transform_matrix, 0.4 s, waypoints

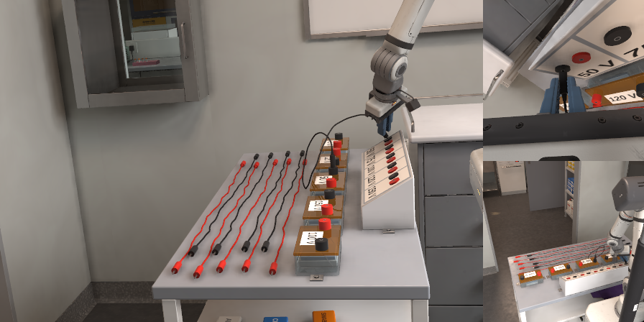R 379 -154 129, 8 -55 -83, 64 67 -38, 11. Camera 351 1624 516, 22 -94 -25, -97 -21 -9
matrix: -0.764 0.640 0.082 0.379 0.502 0.670 -0.547 -0.154 -0.405 -0.377 -0.833 0.129; gripper: 0.011

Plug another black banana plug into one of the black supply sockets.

matrix: -0.761 0.645 0.067 0.372 0.515 0.664 -0.542 -0.153 -0.394 -0.378 -0.838 0.117; gripper: 0.000
